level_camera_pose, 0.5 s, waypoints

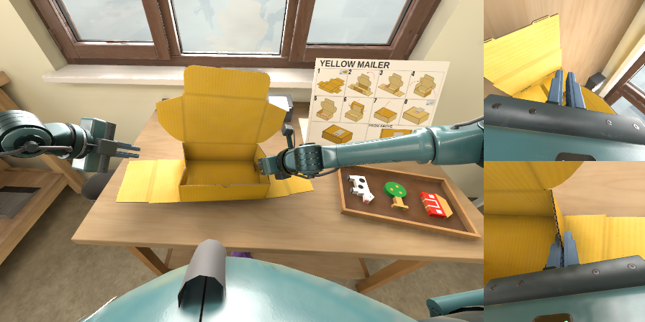R 69 465 431, -40 71 58, 90 16 42, 2. L -284 354 374, 36 74 58, 15 -65 74, 7. Base. Head -8 46. Camera 1257, 0 72 69, 100 0 0
R517616358460571558590516542002 L429588344536574558515435574007 B500500500 E500500

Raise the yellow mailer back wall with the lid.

R517618358460572557589517541000 L409601342555560558521423561000 B499500500
